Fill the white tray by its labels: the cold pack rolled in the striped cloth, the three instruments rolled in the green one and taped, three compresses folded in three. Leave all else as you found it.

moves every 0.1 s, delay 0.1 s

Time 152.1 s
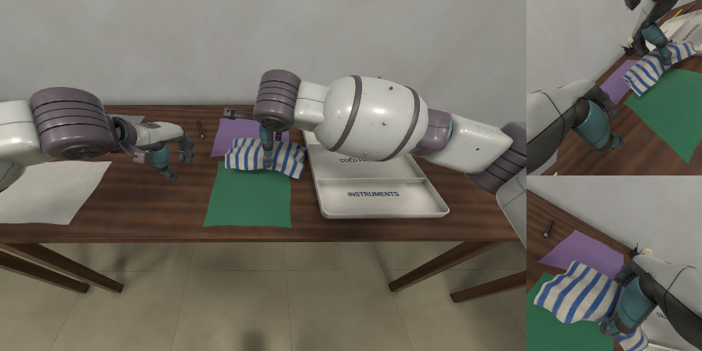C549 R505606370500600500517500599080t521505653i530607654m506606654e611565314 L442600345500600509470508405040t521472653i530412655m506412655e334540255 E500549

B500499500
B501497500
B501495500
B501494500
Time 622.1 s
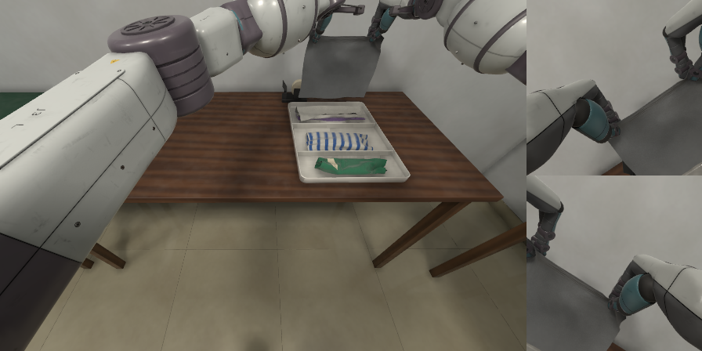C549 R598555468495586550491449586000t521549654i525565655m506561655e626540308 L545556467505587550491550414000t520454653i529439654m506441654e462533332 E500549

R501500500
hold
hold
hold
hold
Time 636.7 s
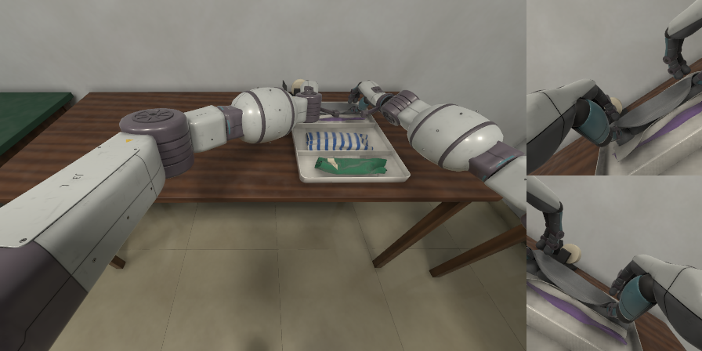C549 R596615454494581558491441580018t521539653i530577654m506578654e634578292 L544615452506581558492558419017t521461653i530424655m506423654e447567330 E500549

R500499501t500496500i500504500m500504500 L500498502t500505500i500495500m500495500
R500499501 L500498502t500501500i500498500m500498500
R500498502t500497500i500503500m500503500 Lt500504500i500496500m500496500
R499498501t501497500i500503500m500503500 L500498501t500502500i500498500m500499500
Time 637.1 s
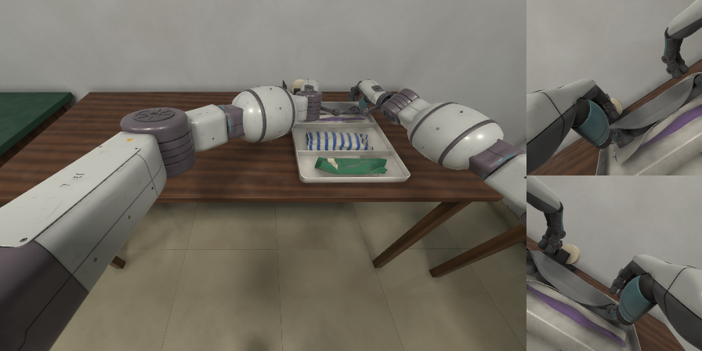C549 R596614454494581558491441580027t521535653i530581654m506582654e634578292 L544614453506581558492558419025t521464654i530419654m506419654e447567330 E500549

R500498500 L500499500t500504500i500497500m500497500
R500498498t500497500i500502500m500502500 L500498498t500502500
R500498496 L500498496t500503500i500497500m500497500
R500498494t500498500i500502500m500502500 L500497495
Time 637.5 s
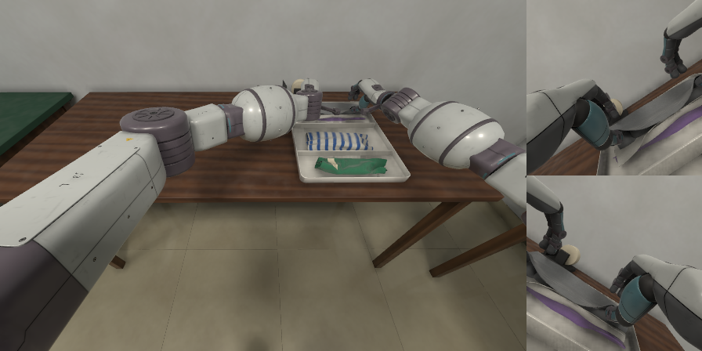C549 R596613454494581558491441580033t521532653i530584654m506585654e634577292 L544613452506581558492558419031t521468653i530416654m506416654e447567330 E500549

R500497493 L500497493t501502500i500498500m500498500
R500497493t500498500i500502500m500502500 L501497492t501502500i500498500m500498500
R499496492 L500497492m500498500
R499494492t500498500i500502500m500502500 L500495493t500503500i500498500m500498500
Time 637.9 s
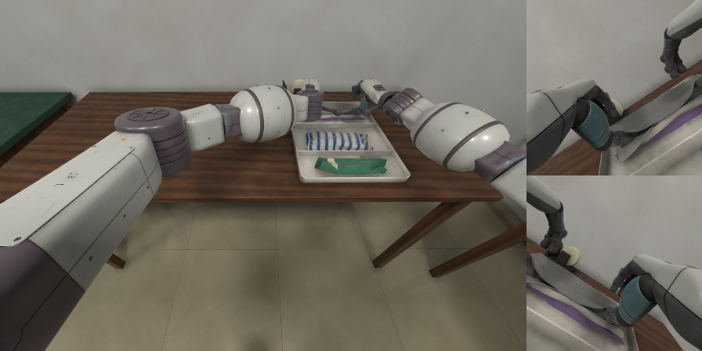C549 R596613451494581558491441580036t521530653i530586654m506586654e636578290 L544612450506581558492558419035t521470653i530414655m506414654e445567330 E500549

R500492493 L500492493e494493501
R500489494t500498500i500502500m500502500 L500488494t500503500i500498500m500498500
R500486494 L500485494
R499488496 L500489496500500500500t500501500
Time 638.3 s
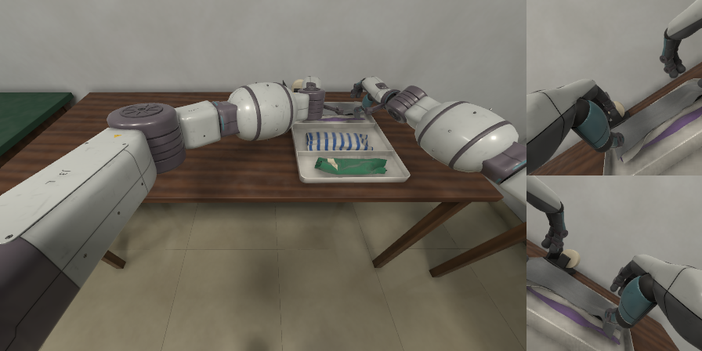C549 R596609448494581559491441580040t521528653i530588654m506589654e638577288 L544609447506581558492559419041t521473653i530412655m506412654e442565330 E500549

L501493498
R500499500
hold
hold
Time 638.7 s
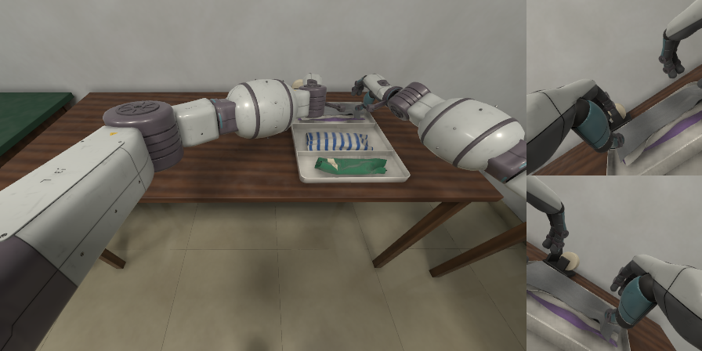C549 R596606448494581558491441580041t521527653i530589654m506589654e639576287 L544606446506581558492559419042t521473653i530411655m506411654e441564330 E500549

R499492497499500500500t500498500i500501500m500501500e504491500 L498492497499500500500t500501500i500499500m500499500
R497484494498500500500i500502500m500502500e507485499 L496484494498500500500
R493473489496500500500t500496500i500503500m500503500 L493473489496500501500t500503500i500497500m500497500
R489469484495500499500t501498500m500502500 L490469484495500501500t500501500i500499500m500499500e482477503
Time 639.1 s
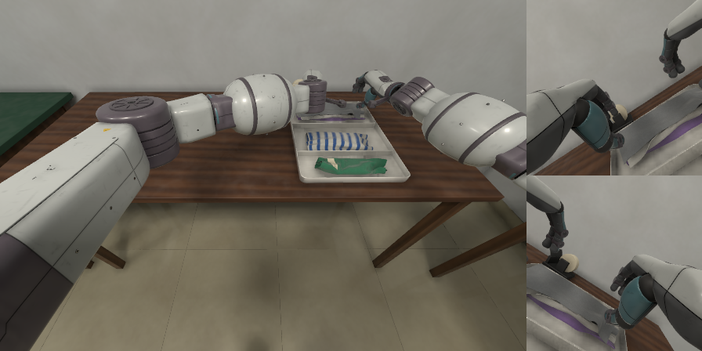C549 R595602446494582557491443581044t521526653i530590654m506591654e641573287 L543602444506582557492557418043t521474653i530410655m506410655e439562330 E500549

R487468480495500499500t501496500i500504500m500504500 L487468480495500501500t500504500i500496500m500496500e477476502
R486472476495500499500t500498500i500502500m500502500 L483472477495500501500t500501500i500499500m500499500e473480500
R482476473495500500500t500496500i500504500m500504500 L481477473494500501500t500504500i500496500m500496500e470483498
R481478470495500500500t500498500i500501500m500501500 L478478470494500500500t500501500i500499500m500499500e466485496
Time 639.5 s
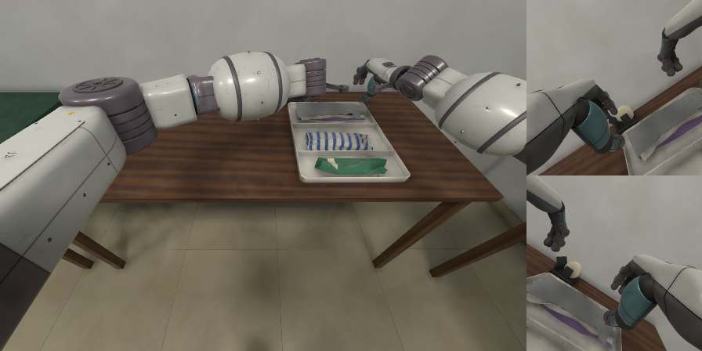C549 R590590437495586551491448585051t521523653i530594654m506594655e645565285 L538590436505586551491552415049t521477653i530407655m506407655e430553331 E500549

R479479467495499500500t500496500i500504500m500504500 L475480467495500500500t500504500i500496500m500496500e465486495
R478480465495499499500t500498500i500501500m500501500 L473482465495500501500t500501500i500499500m500499500e463487493
R476482464495500499500t500495500i500504500m500504500 L471483464495500501500t500504500i500496500m500496500e464486492
R476484463495500500500t500498500i500501500m500501500 L470484464495500501500t500501500i500499500m500499500
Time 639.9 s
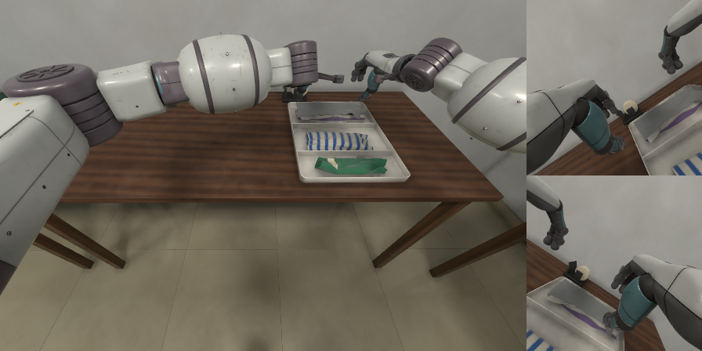C549 R581581423496589546490454588057t521519653i530597654m505597655e649561280 L527582421505589546491546412055t521479653i530404655m506404655e416548329 E500549

R476486464495500500500t500496500i500504500m500504500 L469487464495500501500t500504500i500496500m500496500
R477488464495500500500t500499500i500501500m500501500 L469489464494500501500t500501500i500499500m500499500e463491487
R477490466495500500500t500496500i500504500m500504500 L468490465494500501500t500504500i500496500m500496500e464490486
R477491467495499499500t500499500i500501500m500501500 L468491467495500501500t501501500i500499500m500499500e465491485
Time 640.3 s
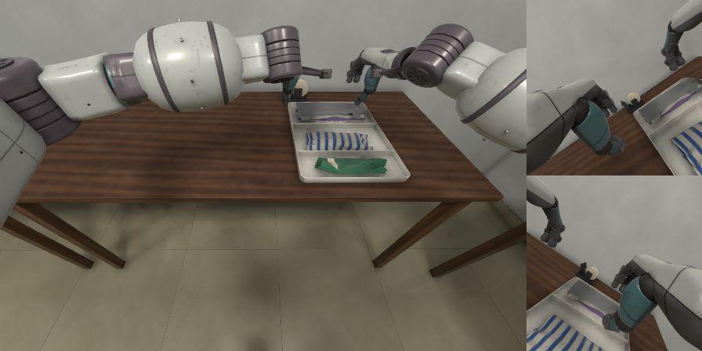C549 R572576408496591541491459591063t521516653i530600654m505600655e652558277 L515576406504591540490541409060t521482653i530401655m506401655e401544324 E500549

R477493468495499499500t500496500i500504500m500504500 L468494468496500501500t501505500i500496500m500496500e466493484
R478494468496500500500t500499500i500501500m500501500e502493499 L468495469496500500500t500501500i500499500m500499500e466494482
R478495469497500500500t500496500i500504500m500504500e501494500 L468495469496500500500t500505500i500496500m500496500e467495481
R478494469497500500500t500499500i499501500m500501500e500495502 L467494469496500501500t500501500i500499500m500499500e468495479
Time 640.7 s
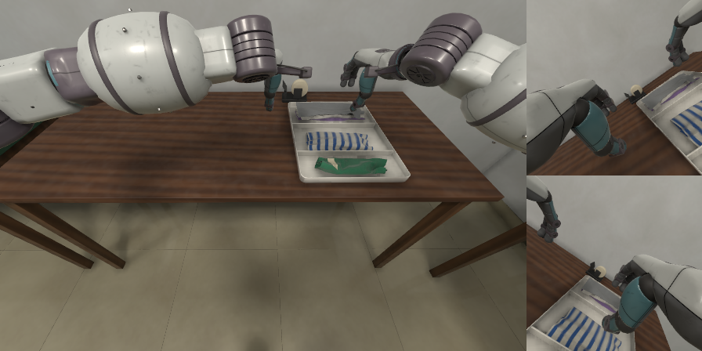C549 R564573396496593536490464593069t521513653i530603654m505603655e653555276 L503574394504593537490537408067t521485653i530398655m506398655e387541317 E500549

R478495470496500500500t500496500i499504500m500504500e498497504 L466495470496499501500t500504500i500496500m500496500e468495479
R478495471496500500500t501499500i500501500m500501500e498497505 L465495471496499500500t500501500i500499500m500499500e467495476
R478496471497499499500t501496500i500504500m500504500e497497506 L465496471497500500500t500505500i500496500m500496500e466495473
R478496471497499499500t500499500i500501500m501500500 L464497471497500501500t500502500i500499500m500499500
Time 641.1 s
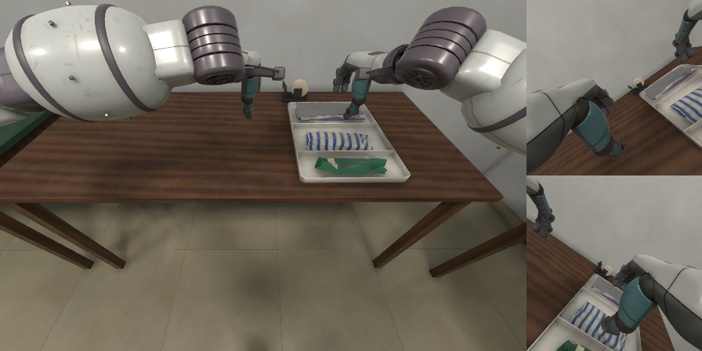C549 R553571381497595532490468594075t521510653i530606654m505606655e653554277 L488571380504595532490532406073t521488653i530395655m506395655e373539308 E500549

R477497470497500500500t500496500i500504500m500504500 L463497471496500501500t500505500i500496500m500496500
R478497471496500500500t500499500i500501500m500501500 L463498472496500501500t500502500i500498500m500499500
R479498473t500496500i500504500m500504500 L464499473497500500500t500505500i500495500m500495500e468496466
R481499477497500499500t500499500i500501500m500501500 L467500476497500500500t500501500i500498500m500498500
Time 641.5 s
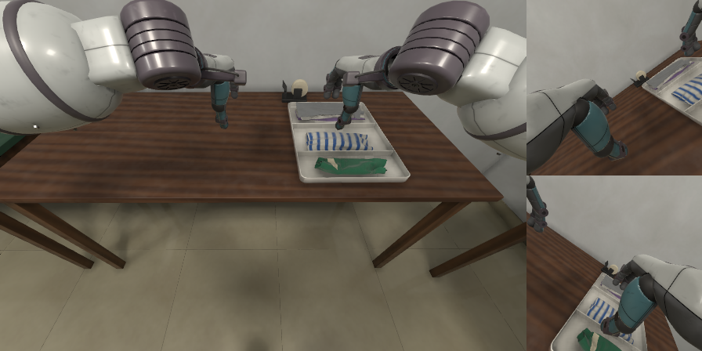C549 R545570369497596529490471595080t521508653i530609654m506609655e651554280 L473570368503596529490529405080t521492653i530392655m506392655e359538296 E500549

R485500482t500496500i500504500m500504500 L474499481t500504500i500496500m500495500
R490500487498500500500t500496500i500503500 L482500487498500500500t500503500i499497500
R496500493m500503500 L490501494
R499500498
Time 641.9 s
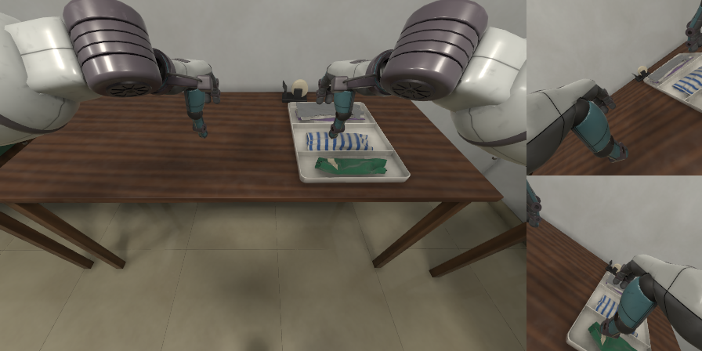C549 R539570362497596527490473596088t521504653i530612654m506612655e649554283 L463570360503596527490527404088t521496654i530388655m506387655e350538284 E500549

L500500501499500501500
hold
hold
hold
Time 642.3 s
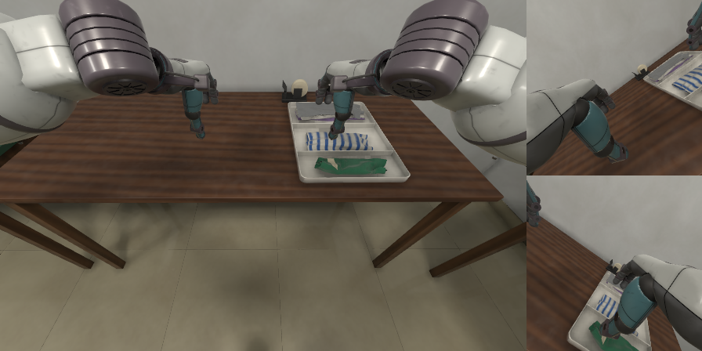C549 R539570362497596526490474596090t521503653i530613654m506613655e648554283 L463570360503597526490526404089t521497654i529387655m506387655e349538283 E500549

hold
hold
L501500500
hold
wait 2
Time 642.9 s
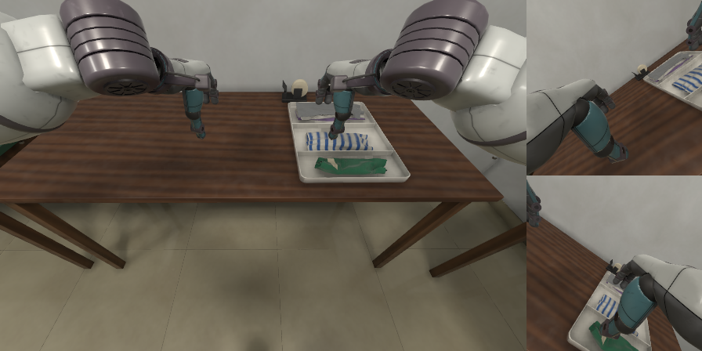C549 R539570362497596526490474596090t521503653i530613654m506613655e648554283 L463570360503597526490526404089t521497654i529387655m506387655e349538284 E500549

hold
hold
hold
hold
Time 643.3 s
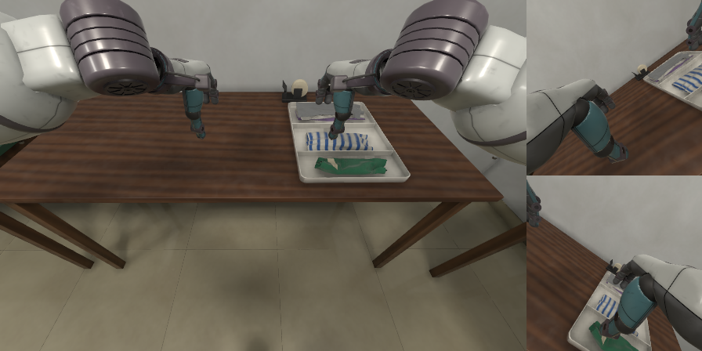C549 R539570362497596526490474596090t521503653i530613654m506613655e648554283 L463570360503597526490526404089t521497654i529387655m506387655e349538284 E500549

hold
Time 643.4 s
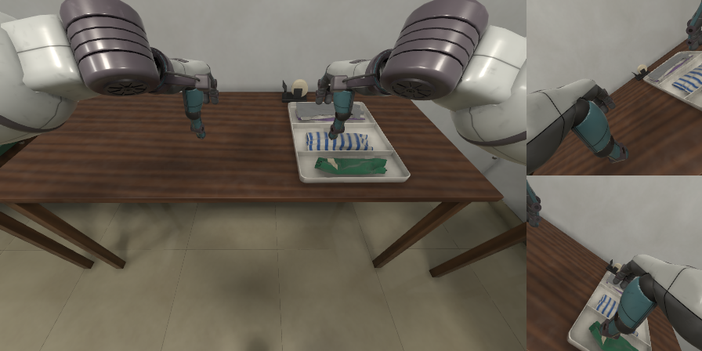C549 R539570362497596526490474596090t521503653i530613654m506613655e648554283 L463570360503597526490526404089t521497654i529387655m506387655e349538284 E500549

hold
hold
hold
hold
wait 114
done
